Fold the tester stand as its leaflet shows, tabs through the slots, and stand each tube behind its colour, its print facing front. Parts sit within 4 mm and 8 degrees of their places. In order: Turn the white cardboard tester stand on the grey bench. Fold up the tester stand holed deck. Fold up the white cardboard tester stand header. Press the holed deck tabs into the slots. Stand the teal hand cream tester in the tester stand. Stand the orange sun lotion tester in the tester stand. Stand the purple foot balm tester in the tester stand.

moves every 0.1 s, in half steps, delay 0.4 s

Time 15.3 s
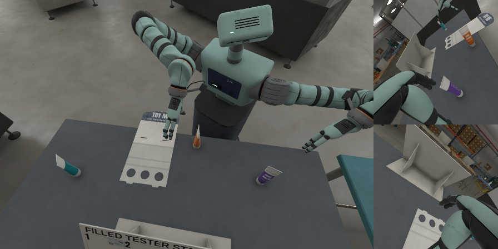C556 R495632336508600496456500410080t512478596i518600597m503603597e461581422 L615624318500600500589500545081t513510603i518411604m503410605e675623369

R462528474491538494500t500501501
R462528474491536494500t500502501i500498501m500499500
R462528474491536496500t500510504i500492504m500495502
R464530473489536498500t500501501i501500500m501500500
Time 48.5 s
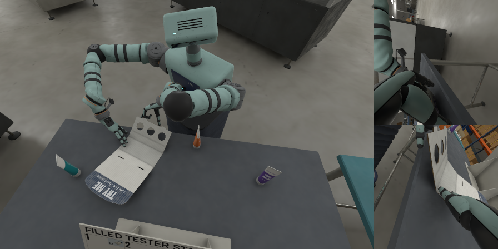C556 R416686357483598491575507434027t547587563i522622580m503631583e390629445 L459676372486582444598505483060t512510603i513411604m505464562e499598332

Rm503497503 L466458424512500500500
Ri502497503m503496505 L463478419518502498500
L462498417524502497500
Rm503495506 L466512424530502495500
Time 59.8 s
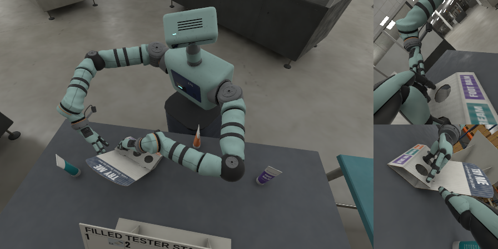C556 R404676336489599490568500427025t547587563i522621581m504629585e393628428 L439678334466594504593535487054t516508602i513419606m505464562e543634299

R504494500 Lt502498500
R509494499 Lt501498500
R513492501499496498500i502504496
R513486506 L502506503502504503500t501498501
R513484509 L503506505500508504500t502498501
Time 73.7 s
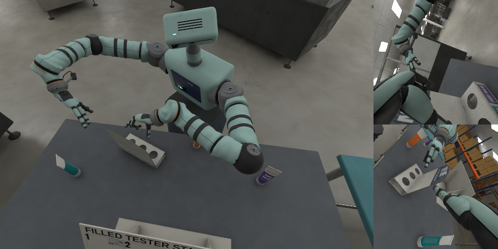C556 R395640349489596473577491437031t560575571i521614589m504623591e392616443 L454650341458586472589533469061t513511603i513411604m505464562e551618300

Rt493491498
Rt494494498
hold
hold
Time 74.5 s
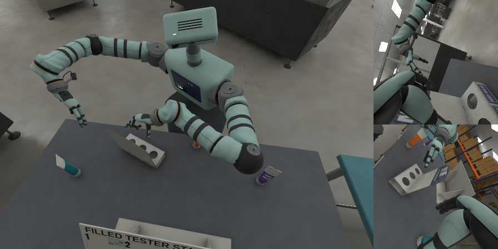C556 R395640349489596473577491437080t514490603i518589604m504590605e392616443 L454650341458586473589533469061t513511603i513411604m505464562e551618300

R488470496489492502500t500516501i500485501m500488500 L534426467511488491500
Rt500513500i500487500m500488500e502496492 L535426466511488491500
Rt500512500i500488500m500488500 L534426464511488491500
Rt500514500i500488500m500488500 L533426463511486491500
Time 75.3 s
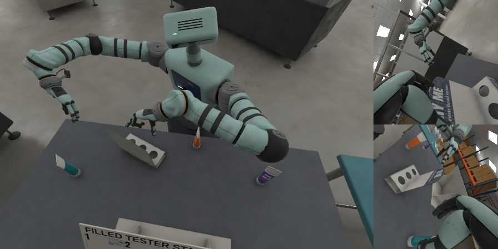C556 R392634348490593465581488442050t513509604i518569605m504573605e392615442 L464630331469592478595528483061t513511603i513411604m505464562e564606304

Rt500502500m500499500 L537420460514486491500
Rt501511497i500492498m500496499 L538420459514486491500
Rt500501500i500499500m500499500 L538418459512486493500
Rt501508498i500494499m500497499 L537418460513486494500
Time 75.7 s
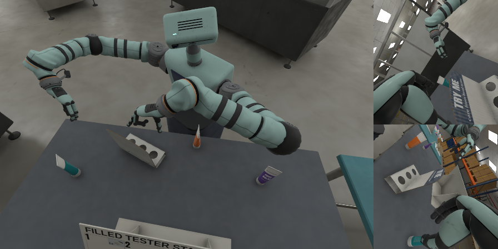C556 R392635348490593466581488442031t513518605i518560605m504562605e392615442 L472613322476596485597523495061t513511603i513411604m505464562e571600308

Rt499496501i500503501m500499500 L533428465513486494500
L525444472508488495500
L514468484503494498500
Ri500502500 L505488497
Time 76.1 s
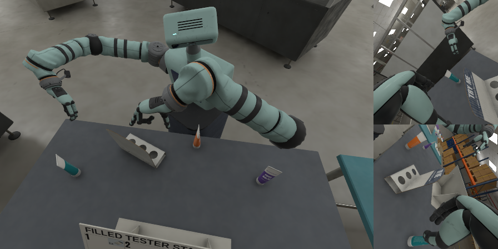C556 R392635348490593466581488442021t513524604i518555605m504559605e392615442 L480596313483598493598518507061t513511603i513411604m505464562e573596310

hold
hold
hold
hold
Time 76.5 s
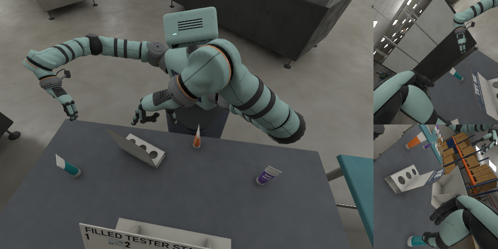C556 R392635348490593466581488442024t513521604i518557605m504558605e392615442 L484586308486599498598514514061t513511603i513411604m505464562e571592312

L500498504
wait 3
B500498501
B500494506
B499488512
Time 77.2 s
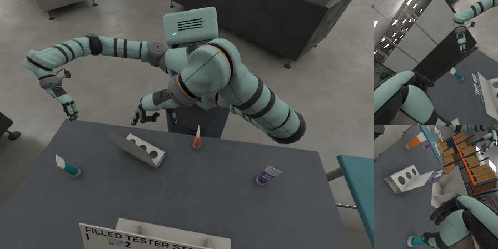C556 R392635348490593466581488442025t512520604i518558605m504558605e392615442 L484586308486599498598514514061t513511603i513411604m505464562e571592312

B499481519
B499474525
B499468531
B499462536
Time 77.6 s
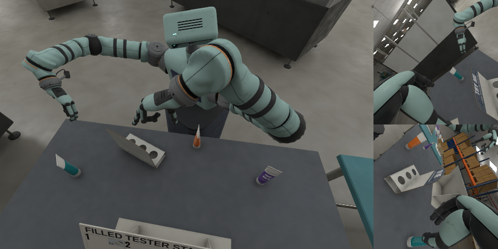C556 R392634347490593466581488443025t512520604i518558605m504558605e391615442 L485587308486599498598515516061t513511603i513411604m505464562e571592313

B499456542
B500451547
B500446551
R498498504 B500442555
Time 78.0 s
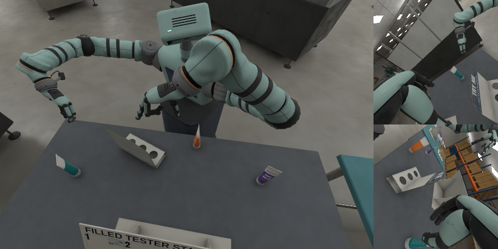C556 R391634345492593465585488449025t512520604i518558605m504558605e383615439 L486586313486599496596515522061t513511603i513411604m505464562e571592324

B500439559
B500435563
B500432565
B500431567
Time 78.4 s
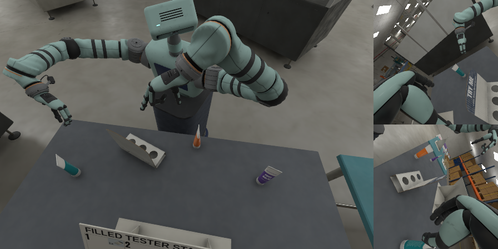C556 R388634340497593464591488461025t512520604i518558605m504558605e367615433 L487587322486599495592515536061t513511603i513411604m505464562e570592345

B500429568
B501428569
B501429569
B500429568
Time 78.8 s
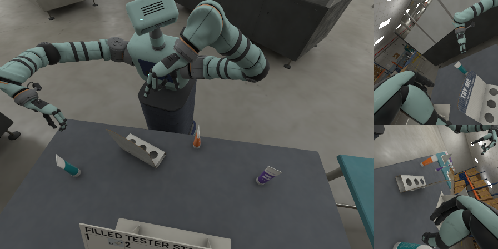C556 R386634333505593464598488482025t512520604i518558605m504558605e348615421 L486586337488599492582515555061t513511603i513411604m505464562e563592373

B500430567
B501432566
B500434563
B500437560
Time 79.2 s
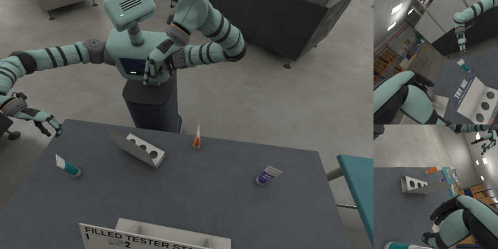C556 R385634327512593466599488501025t512520604i518558605m504558605e329615403 L482586349490599490571514569061t513511603i513411604m505464562e550592402

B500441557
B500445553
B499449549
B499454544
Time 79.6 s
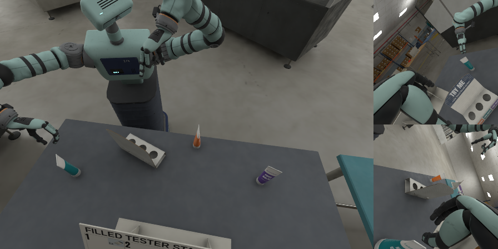C556 R385635318519593470597488523025t512520604i518558605m504558605e316615383 L475586362493599488554514583061t513511603i513411604m505464562e532592427

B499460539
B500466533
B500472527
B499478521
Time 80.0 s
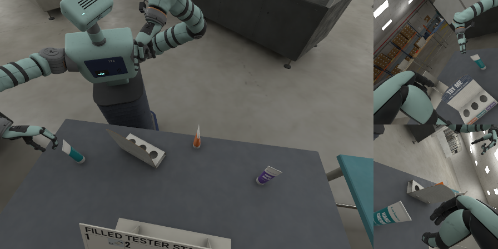C556 R387635313524593473592487538025t512520604i518558605m504558605e308615365 L469586370495599487540514591061t513511603i513411604m505464562e514592444

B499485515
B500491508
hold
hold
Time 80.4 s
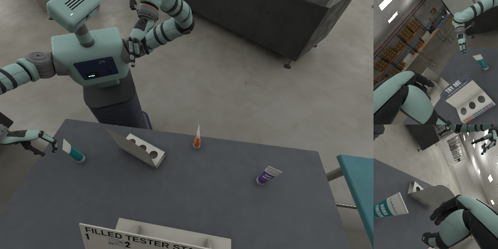C556 R388635309526593476588487546025t512520604i518558605m504558605e304615353 L464586374496599486531514594061t513511603i513411604m505464562e501592453

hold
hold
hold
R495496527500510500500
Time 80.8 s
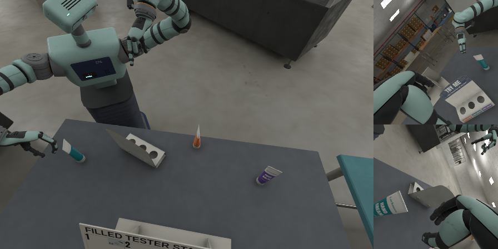C556 R388635309527593476587487548025t512520604i518558605m504558605e303615349 L463586375496599486529514595061t513511603i513411604m505464562e497592455

R494498551500518500500
R493504568500524500500
R494512573500526500500
R494522551499518498500
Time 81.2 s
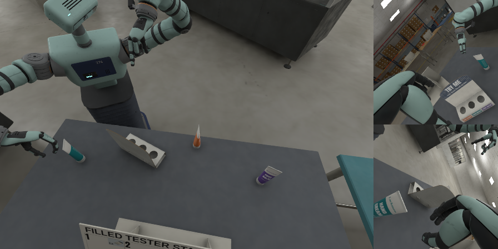C556 R389635309526593476587488547025t512520604i518558605m504558605e303615349 L464587375496599486529514595061t513511603i513411604m505464562e497592455

R498530523
R500520507
R498506501
hold
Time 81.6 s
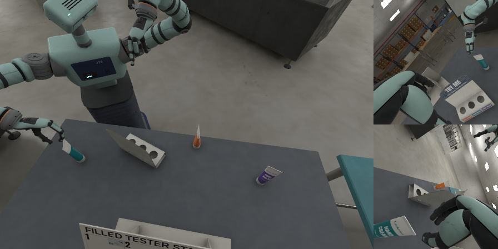C556 R387637323522593470594488531025t512520604i518558605m504558605e292613354 L464586376496599486529514595061t513511603i513411604m505464562e497592455

hold
hold
R499496503500502500500
R501508502
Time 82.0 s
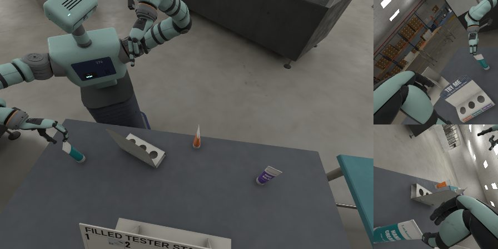C556 R387641324522593470595488530025t512520604i518558605m504558605e290614355 L464587375496599486529514595061t513511603i513411604m505464562e497592455

R501528502
R498542501
R498550501e498518497
R499546503t500505500i500496500m500496500e502512496
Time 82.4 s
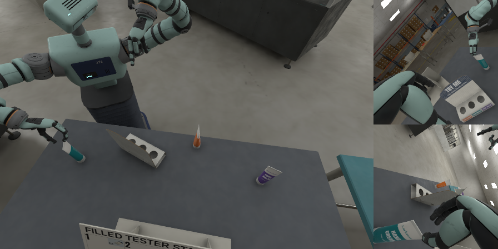C556 R387641324521593470595487529025t512520604i518558605m504558605e290614355 L464586375496599486529514595061t513511603i513411604m505464562e497592455

R499538503
R499524503t500501500i499500500m500501500
Rt501504499i500498499m500499500
Rt500501500i500499500m500499500
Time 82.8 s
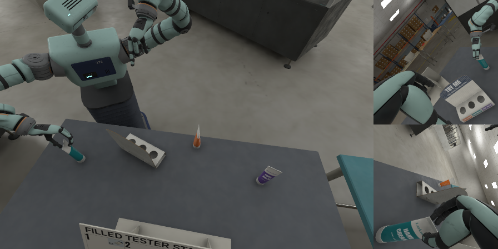C556 R387651324521593470595488529025t512520604i518558605m504558605e289617355 L464587375496599486529514595061t513511603i513411604m505464562e497592455

Rt500503500i500497500m500499500
Rt500499501i500500501m500499501
Rt500503500i500496500m500496500
Rt500504500i500495500
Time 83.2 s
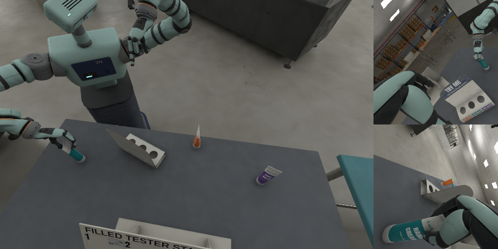C556 R387656324521593470595487529017t513525604i518555605m504555605e289619355 L464586375496599486529514595061t513511603i513411604m505464562e497592455

Rt500505500m500495500
Rt500504500i500495500m500495500
Rt500504500i500495500
Rt500499500i500499500m500495500
Rt500504499i500498499m500499500
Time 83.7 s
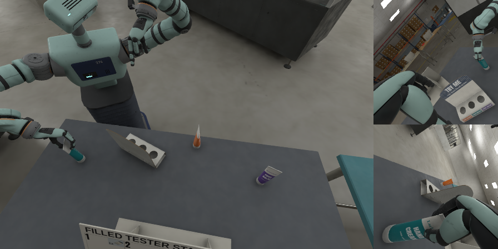C556 R387656324521593470595488529012t513527604i518551605m504552605e289619355 L464586375496599486529514595061t513511603i513411604m505464562e497592455

Rt501510497i500495498m500498499
Rt502516495i500492497m500498498
Rm500497498
R499496503t501514495i499491497m500495498
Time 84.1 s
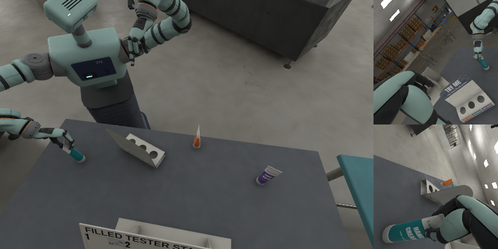C556 R387656324521593470595488529007t513528605i518548606m504548606e289619355 L464586375496599486529514595061t513511603i513411604m505464562e497592455

R499482503
R499468503
R499462503i499490496
R499464503
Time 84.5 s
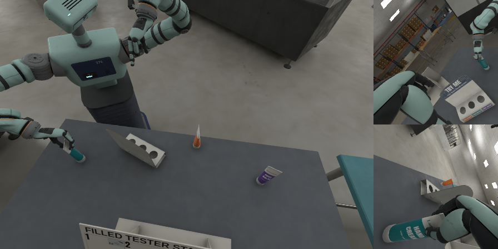C556 R387656324521593470595488529004t513531604i518547605m504548605e289619355 L464586375496599486529514595061t513511603i513411604m505464562e497592455

R498476501
hold
hold
R499498503
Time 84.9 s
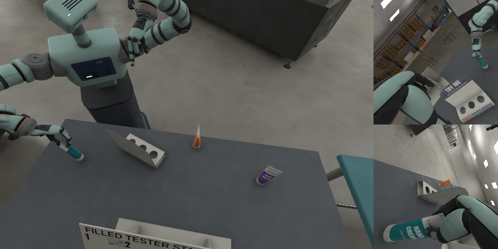C556 R387650324521593470595488529004t513531604i517547606m504548606e289617355 L464586375496599486529514595061t513511603i513411604m505464562e497592455

R500496504
R506492513500510500500
R509486522500522500500
R515480531500530500500
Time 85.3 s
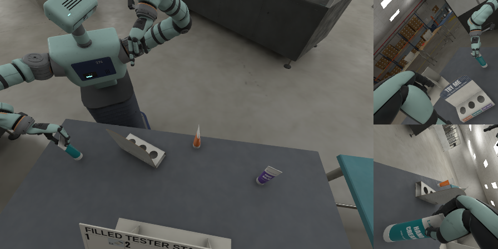C556 R387648324521593470595488529004t513531604i517547605m504548605e289616355 L464586375496599486529514595061t513511603i513411604m505464562e497592455

R517480534500534500500
R517480534500534500500
R519478533500534500500
R519478533500536500500
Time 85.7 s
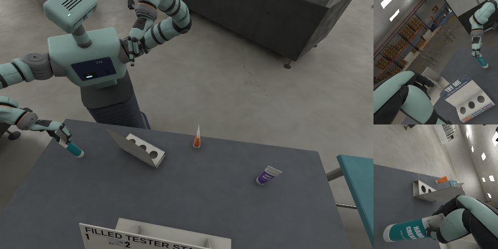C556 R389647327518593468598488518004t513531604i517547605m504548605e289614356 L464586375496599486529514595061t513511603i513411604m505464562e497592455

R517480534500536500500
R517480534500536500500
R519478533502536499500e546462497
R519478533502536499500e549458500
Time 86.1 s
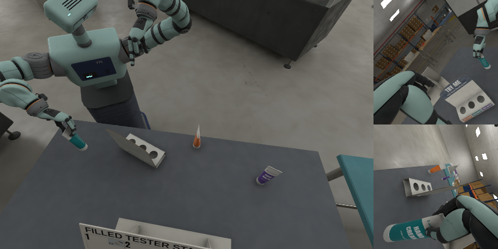C556 R393643334508593465599488492004t513531604i517547605m504548605e292608356 L464586375496599486529514595061t513511603i513411604m505464562e497592455

R517478534500534500500e553460502
R517480534500534500500e558458506
R518480532500536500500
R518478532500536500500
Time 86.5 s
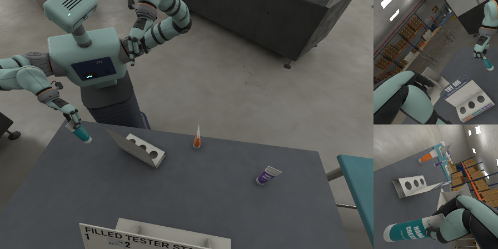C556 R397639341499593464593488465004t513531604i517547605m504548605e300600355 L464586375496599486529514595061t513511603i513411604m505464562e497592455

R516480533500536500500
R516480533500536500500
R516478533500534500500
R516478533497534499500
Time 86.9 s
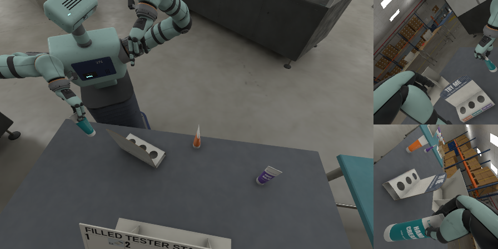C556 R401635347489593466580488442004t513531604i517547605m504548605e312590357 L464586375496599486529514595061t513511603i513411604m505464562e497592455

R516478533497536499500
R518478532500536500500
R516478530500534500500
R515480531500534500500
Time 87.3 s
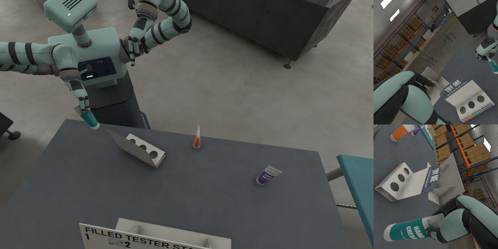C556 R404631354481593470562488422004t513531605i517547605m504548605e326579364 L464587375496599486529514595061t513511603i513411604m505464562e497592455

R515480531500534500500
R515478531499534498500e552486545
R514480529499534498500e548496536
R512484526500530500500e542498533
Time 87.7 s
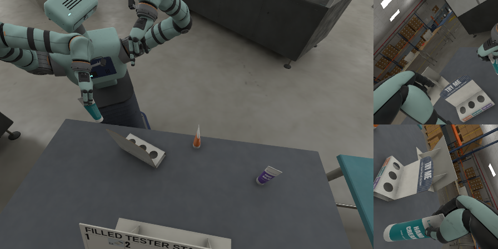C556 R408627361473593476539488409004t513531605i517547605m504548605e339570375 L464587375496599486529514595061t513511603i513411604m505464562e497592455

R508486521500522500500e533500526
R503490512500512500500e519502512
hold
hold
